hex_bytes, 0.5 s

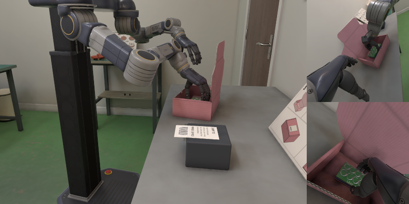R 182 312 968, 0 100 0, 92 0 -39, 55, tips 15 13 124, 20 83 125, 4 83 125, -12 83 121, -28 79 109. L 168 193 1198, 9 98 -15, -52 17 84, 96, tips 15 12 123, 21 -106 124, 4 -106 125, -13 -107 122, -27 -101 104. Base. Camera 1158, 0 32 95, 100 1 0

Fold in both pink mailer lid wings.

80680380E8008008004ED8017958018038378018038308017FF8428017FE872801800800800800800800000800800800800800800800800800800800800800800800800800800
